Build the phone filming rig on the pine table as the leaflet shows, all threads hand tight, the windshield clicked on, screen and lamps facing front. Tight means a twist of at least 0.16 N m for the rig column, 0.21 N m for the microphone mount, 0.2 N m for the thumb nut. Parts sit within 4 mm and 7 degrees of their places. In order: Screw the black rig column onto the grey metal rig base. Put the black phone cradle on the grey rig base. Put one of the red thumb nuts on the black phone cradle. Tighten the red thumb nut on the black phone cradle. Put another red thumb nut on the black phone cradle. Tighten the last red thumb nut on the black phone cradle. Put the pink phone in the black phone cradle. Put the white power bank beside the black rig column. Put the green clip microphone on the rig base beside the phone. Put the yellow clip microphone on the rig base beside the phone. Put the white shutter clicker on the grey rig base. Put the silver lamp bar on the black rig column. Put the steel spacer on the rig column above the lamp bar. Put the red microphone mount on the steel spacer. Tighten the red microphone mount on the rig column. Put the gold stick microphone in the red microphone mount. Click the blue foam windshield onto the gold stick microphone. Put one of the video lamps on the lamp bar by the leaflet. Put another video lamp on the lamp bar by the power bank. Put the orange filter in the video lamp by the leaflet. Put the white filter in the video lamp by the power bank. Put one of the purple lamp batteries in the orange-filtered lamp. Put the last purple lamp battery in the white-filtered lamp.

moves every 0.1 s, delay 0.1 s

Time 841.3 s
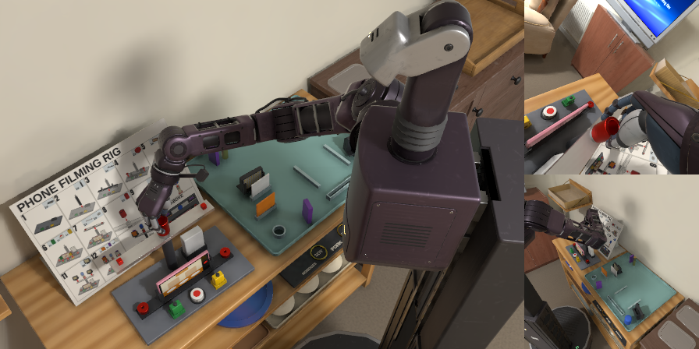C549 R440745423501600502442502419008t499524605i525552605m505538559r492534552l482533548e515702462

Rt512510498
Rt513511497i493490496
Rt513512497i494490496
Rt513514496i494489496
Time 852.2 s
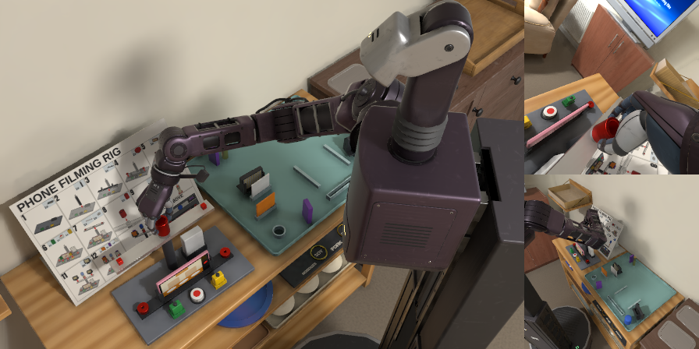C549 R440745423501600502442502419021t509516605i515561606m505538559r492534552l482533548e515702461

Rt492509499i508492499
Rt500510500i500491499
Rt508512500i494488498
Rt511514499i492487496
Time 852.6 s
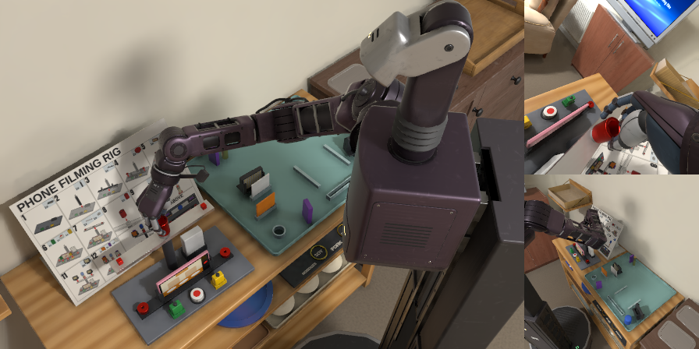C549 R440745423501600502442502419008t496524604i528552605m505538559r492534552l482533548e515702461

Rt512509500i493490497
Rt512508499
Rt513509499i494490496
Rt512510498i494490496
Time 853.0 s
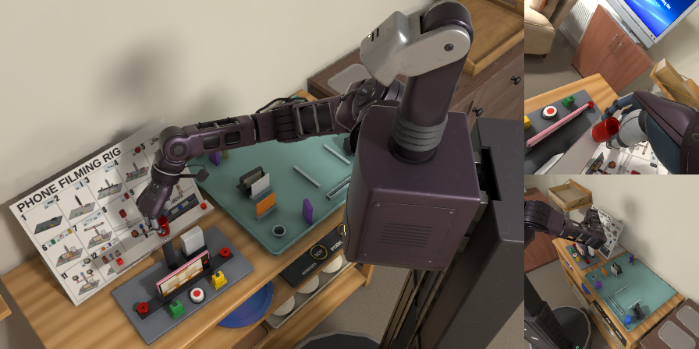C549 R440745423501600502442502419009t499524605i524552606m505538559r492534552l482533548e515702461

Rt512511497i493490495
Rt513512497i493490496
Rt513513497i494489496
Rt512514496i496488496
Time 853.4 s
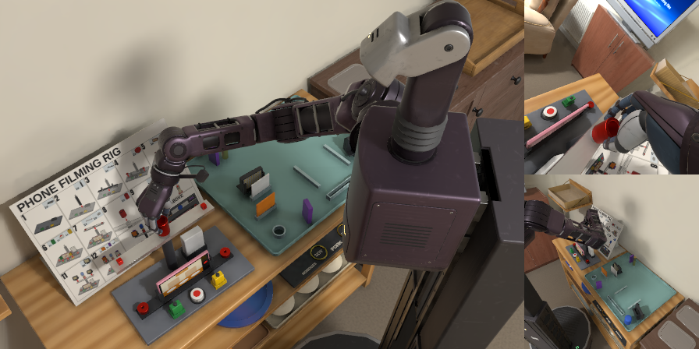C549 R440745423501600502442502419014t504520605i518555605m505538559r492534552l482533548e515702461

hold
Rt503500500i498502500
Rt501497500i499504500
Rt499497500i500504500
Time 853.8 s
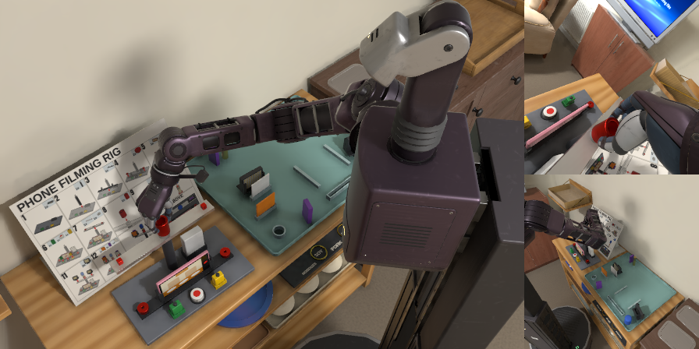C549 R440745423501600502442502419016t511519605i513557605m505538559r492534552l482533548e515702461

Rt495498500i506502500
Rt488502500i511498500
Rt485506500i514494500
Rt488509499i510492499
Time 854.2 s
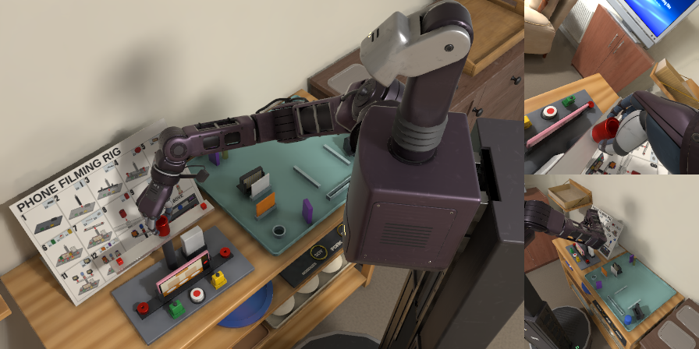C549 R440745423501600502442502419021t506516605i518560606m505538559r492534552l482533548e515702461

Rt497510499i504491499
Rt506512500i496489498
Rt511514499i493487497
Rt512509500i493490497
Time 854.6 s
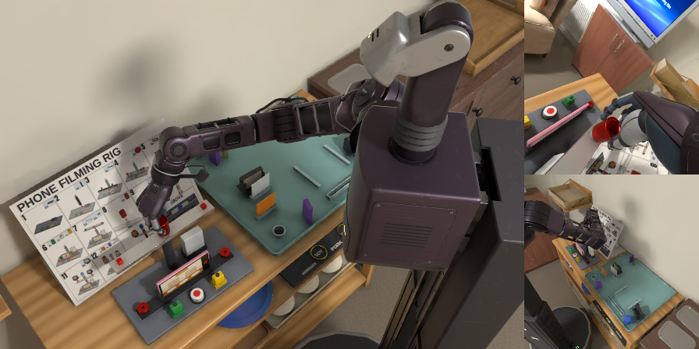C549 R440745423501600502442502419007t496525604i527551605m505538559r492534552l482533548e515702461

Rt512509500
Rt512509499
Rt512510498i493490496
Rt513510498
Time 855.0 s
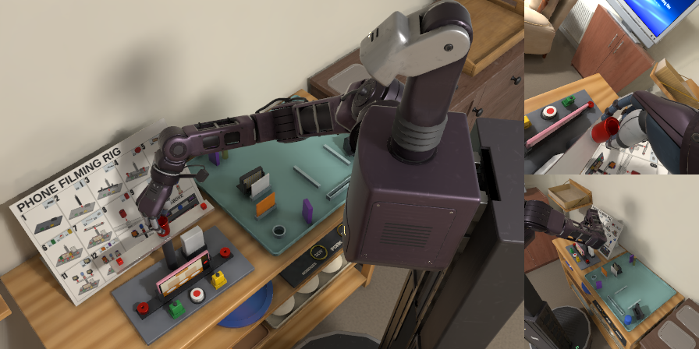C549 R440745423501600502442502419009t499523605i525552606m505538559r492534552l482533548e515702461

Rt514511497i493490495
Ri494490496
Rt512514497i494489496
Rt511515496
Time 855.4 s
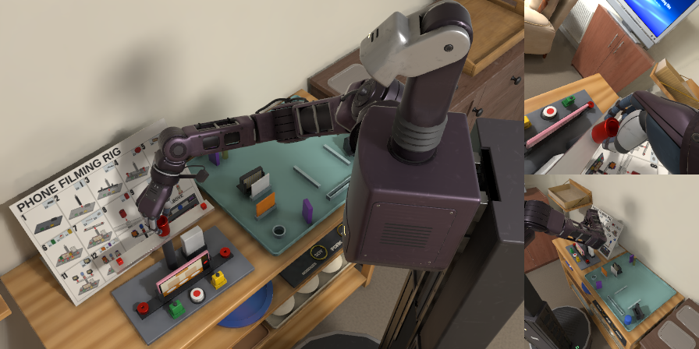C549 R440745423501600502442502419014t505520605i518555605m505538559r492534552l482533548e515702461

Rt505501500i497501500
Rt503498499i499503499
Rt501497499i499504499
Rt497498500i503502500
